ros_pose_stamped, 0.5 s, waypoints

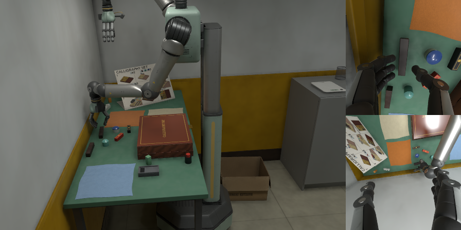R 475 -104 561, 0 0 -100, 0 100 0, 126, tips 0 -75 145, 23 74 147, 0 74 147, -23 74 147. L 569 73 74, 0 0 -100, -99 -16 0, 36, tips 0 28 145, 23 -26 146, 0 -26 146, -23 -26 146. Base. Camera 79 1654 858, 2 -91 -42, -100 -1 -4
right_pose: {position: {x: 0.4749, y: -0.1036, z: 0.5611}, orientation: {x: 0.000, y: -1.000, z: 0.000, w: 0.001}}
right_gripper: {position: 0.1261}
right_thumb: {thumb_x: 0.0000, thumb_y: -0.0753, thumb_z: 0.1451}
right_index: {index_x: 0.0230, index_y: 0.0736, index_z: 0.1467}
right_middle: {middle_x: 0.0000, middle_y: 0.0736, middle_z: 0.1467}
right_ring: {ring_x: -0.0230, ring_y: 0.0736, ring_z: 0.1467}
left_pose: {position: {x: 0.5694, y: 0.0725, z: 0.0737}, orientation: {x: 0.763, y: -0.646, z: -0.003, w: 0.000}}
left_gripper: {position: 0.0362}
left_thumb: {thumb_x: 0.0000, thumb_y: 0.0280, thumb_z: 0.1450}
left_index: {index_x: 0.0230, index_y: -0.0255, index_z: 0.1464}
left_middle: {middle_x: 0.0000, middle_y: -0.0259, middle_z: 0.1462}
left_ring: {ring_x: -0.0230, ring_y: -0.0256, ring_z: 0.1464}
base: {forward: 0.0000, left: 0.0000, turn_left: 0.000}

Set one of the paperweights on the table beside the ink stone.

right_pose: {position: {x: 0.4749, y: -0.1037, z: 0.5611}, orientation: {x: 0.000, y: -1.000, z: 0.000, w: 0.001}}
left_pose: {position: {x: 0.5701, y: 0.0753, z: 0.0237}, orientation: {x: 0.764, y: -0.646, z: -0.003, w: 0.000}}
left_gripper: {position: 0.0359}
left_thumb: {thumb_x: 0.0000, thumb_y: 0.0285, thumb_z: 0.1448}
left_index: {index_x: 0.0230, index_y: -0.0256, index_z: 0.1465}
left_middle: {middle_x: 0.0000, middle_y: -0.0256, middle_z: 0.1459}
left_ring: {ring_x: -0.0230, ring_y: -0.0256, ring_z: 0.1465}
base: {forward: -0.0001, left: 0.0001, turn_left: 0.000}
